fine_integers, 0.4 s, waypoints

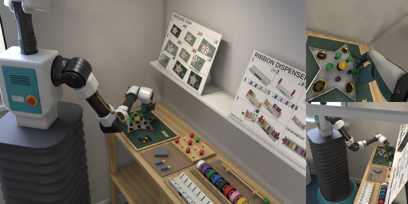R 537 -341 69, 0 0 -100, 99 11 0, 16, tips 14 31 124, 23 62 125, 6 62 125, -10 43 57, -22 41 52. Base. Camera -1188 -743 1160, 85 18 -49, 21 -98 1
53722,-34067,6931,20925,23390,-6,1583,1425,3135,12377,2311,6188,12488,616,6248,12493,-1032,4257,5701,-2183,4103,5166,0,0,0

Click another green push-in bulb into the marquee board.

53659,-33963,6267,20885,23347,-83,84,1454,3681,12288,2289,5946,12384,610,5904,12354,-1064,4199,5750,-2147,4104,5157,10,-8,0
